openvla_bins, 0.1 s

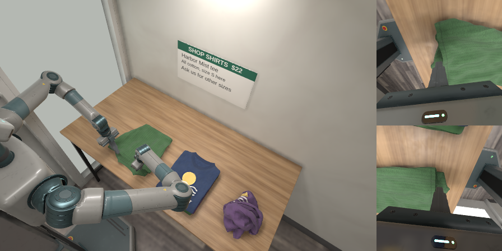R -304 264 1384, -26 48 84, -57 62 -53, 0. L -468 171 1450, 18 73 66, 57 -62 53, 0. Base. Camera 1319, 4 -63 -78

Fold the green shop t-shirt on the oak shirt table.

126 131 132 128 128 128 0 128 133 131 127 130 127 0 128 128 128
